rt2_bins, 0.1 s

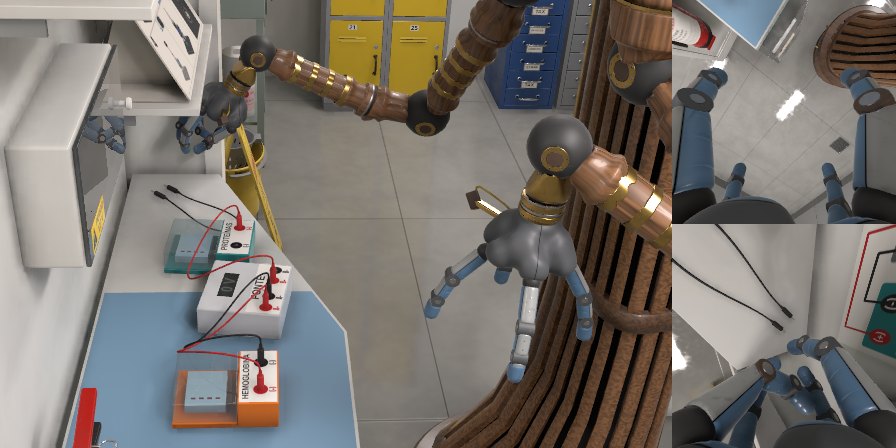R 702 -573 118, 53 -12 -84, 44 -81 40, 0, tips 0 35 122, 20 0 179, 0 44 179, -20 0 179. L 372 454 318, 9 -5 -99, -31 -95 2, 195, tips 0 110 179, 110 0 179, 0 -110 179, -110 0 179. Base. Camera 911 1438 1127, -23 -82 -52, -97 25 3

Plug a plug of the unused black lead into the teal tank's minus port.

0 129 128 127 128 128 128 255 128 128 128 128 128 128 128 128 128 128 128 128 128 128 128 128 128 128 0 128 128 128 128 128 128 128 128 128 128 128 128 128 128 128
